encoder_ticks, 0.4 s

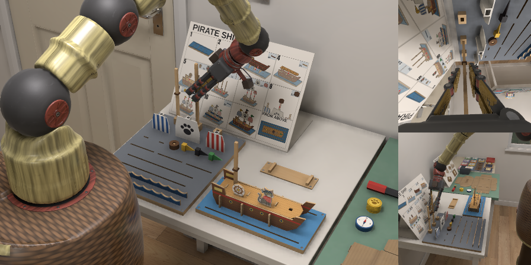R joints -3 64 3 77 50 56 -136, 700 210 145, -13 63 -77, -98 -20 0, 24. Torso joints 410. Base. Camera -507 -922 1207, 59 55 -59, 67 -74 -2
2016,2780,2081,2921,2618,2684,506,24,410,0,0,2048

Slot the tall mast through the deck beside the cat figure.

2019,2777,2082,2923,2618,2684,503,24,410,0,0,2048
